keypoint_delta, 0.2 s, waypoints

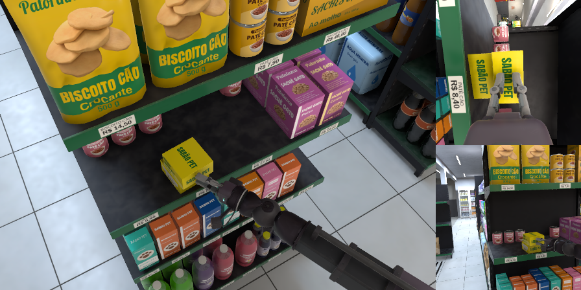R -36 941 557, -87 0 49, 0 -100 0, 14. Camera 2064, 1 81 58, 100 -1 0

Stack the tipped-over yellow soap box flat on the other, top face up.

R494499508501496500501505500
